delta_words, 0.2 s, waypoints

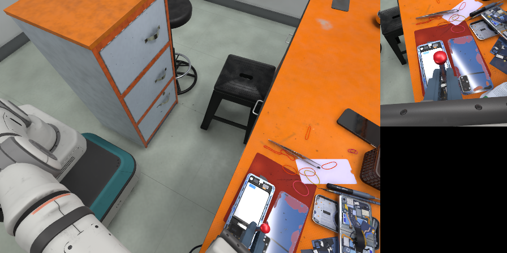R 122 431 -2, 50 66 55, 74 0 -67, 8. Camera 516, -1 88 47, 100 1 0

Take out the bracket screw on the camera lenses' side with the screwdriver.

R up 1 away 1 cw 8 close 8
